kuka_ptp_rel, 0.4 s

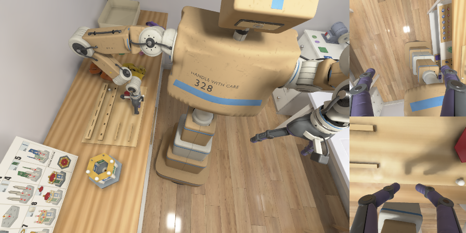R joints 28 82 -117 128 -1 -46 -96, 30 -395 67, -1 0 -100, -98 -18 1, 30, tips 0 -23 146, 0 23 147. L joints 146 23 -102 110 -84 52 -96, 294 183 533, 0 0 -100, 0 -100 0, 126, tips 0 75 146, 0 -74 147. Torso joints 662. Base. Camera 541 -114 972, -50 -5 -86, -23 97 8

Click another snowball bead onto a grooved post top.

R: PTP_REL {A1 -0.71, A2 0.06, A3 -0.44, A4 0.00, A5 1.87, A6 0.00, A7 -1.31}
L: PTP_REL {A1 0.33, A2 0.33, A3 0.76, A4 1.00, A5 0.08, A6 0.25, A7 1.06}
SET_base({forward -18.6, left -2.5, turn_left -0.01})
